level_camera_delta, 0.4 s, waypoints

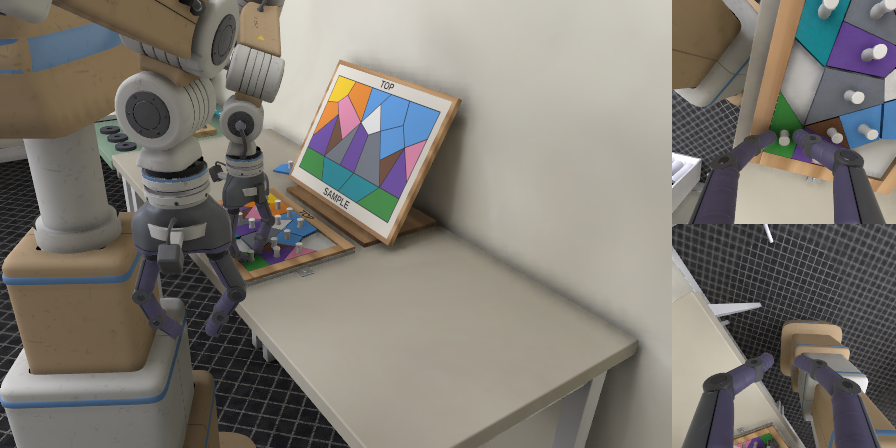R -142 373 496, 0 100 0, -100 0 -8, 23, tips 0 -20 146, 0 20 146. L -139 497 871, 0 100 0, 61 0 79, 18, tips 0 18 146, 0 -16 146. Base. Camera 528, 1 45 89, 100 -2 0

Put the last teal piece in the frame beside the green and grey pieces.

R500500500500500500500t500500500i500500500 L500493499500500500505t500502500i500496500 B500500500
